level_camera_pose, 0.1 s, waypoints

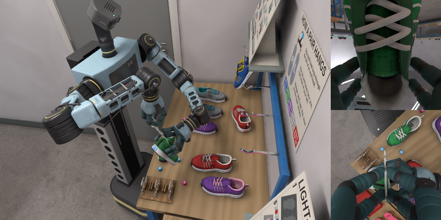R -121 679 681, -4 100 8, 82 -1 58, 0, tips 19 -6 130, 19 6 130, -19 6 131, -19 -6 130. L -100 797 639, -80 21 -56, 57 -4 -82, 66, tips 18 41 131, 19 -41 131, -19 -42 131, -19 42 131. Base. Camera 1835, -8 67 73, 99 12 0
R470670420496600508582499558000t500500500i500500500m500500500r500500500 L475699410420521444557496418066t500500500i500500500m500500500r500500500 B500500500

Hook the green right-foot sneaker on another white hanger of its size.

Rt500522488i500464469m500462470r500536470 L477698411420521444557496418066t500501499 B500500499
